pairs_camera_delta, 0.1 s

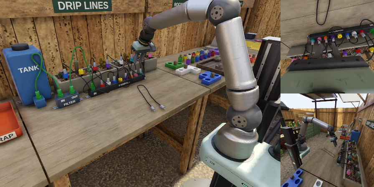R -14 -191 1018, -28 65 70, -80 24 -55, 29. Camera 495, 2 -88 -48

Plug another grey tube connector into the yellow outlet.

position x=+27 y=+46 z=-31 rotation rx=-12.7 ry=+5.6 rz=-6.7
